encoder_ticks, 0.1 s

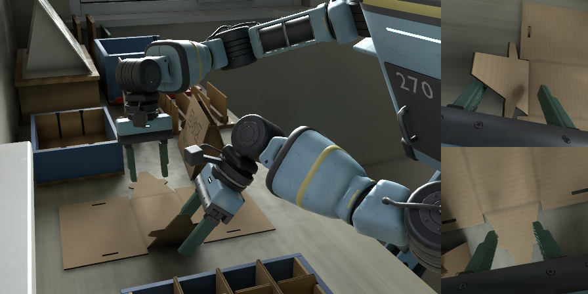R joints 92 42 -66 78 79 -85 125, 588 -279 797, 0 19 -98, 100 -7 -1, 56. L joints 82 8 -71 88 -160 80 59, 595 -33 795, 61 -11 -79, -19 -98 -1, 76. Torso joints 383. Camera 816 655 1268, -36 -85 -40, -92 39 0
3097,2527,1295,2936,2947,1077,3475,56,2985,2139,1245,3048,229,2960,2719,76,383

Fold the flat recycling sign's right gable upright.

3105,2543,1274,2923,2916,1059,3457,56,3010,2113,1187,3007,212,2965,2841,58,384
